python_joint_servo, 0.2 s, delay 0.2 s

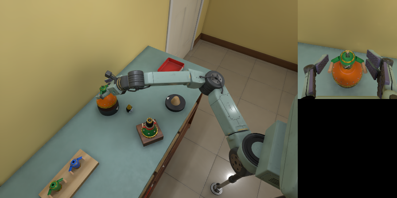R joints 47 102 -79 90 -110 59 41, 953 25 163, 78 14 -61, 17 -98 0, 94. Torso joints 537. Base. Camera 444 407 865, 31 -52 -80, -85 -52 0
arm.servo_j([0.827, 1.781, -1.374, 1.574, -1.918, 1.026, 0.721])
arm.gripper.move(0.094)
torso.move(0.537)
base.move(0.000, 0.000, 0.000)

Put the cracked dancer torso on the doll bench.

arm.gripper.move(0.071)
